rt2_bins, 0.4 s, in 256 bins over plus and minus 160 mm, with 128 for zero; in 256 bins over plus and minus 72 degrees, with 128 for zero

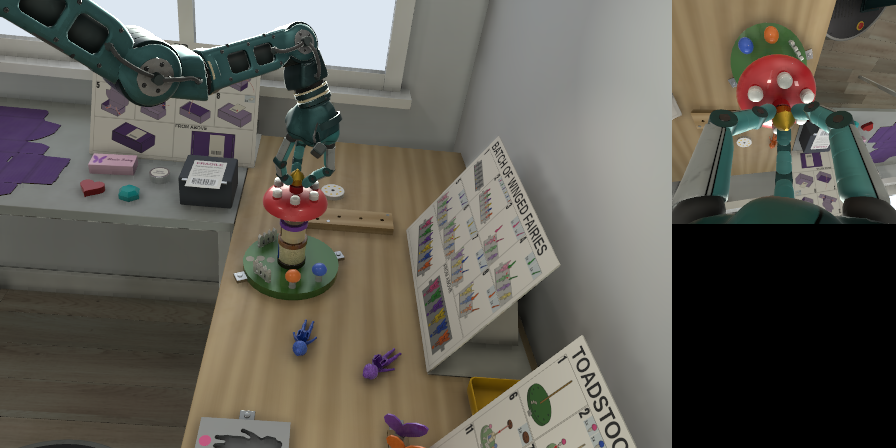R 564 208 223, -16 11 -98, -77 60 19, 21, tips 0 -19 151, 16 9 152, -16 9 152. Base. Camera 328 -697 785, 27 77 -58, 96 -27 10

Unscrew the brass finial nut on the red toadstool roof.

0 128 128 128 128 128 197 244 128 128 128 128 128 128 128 128 128 128 128 128
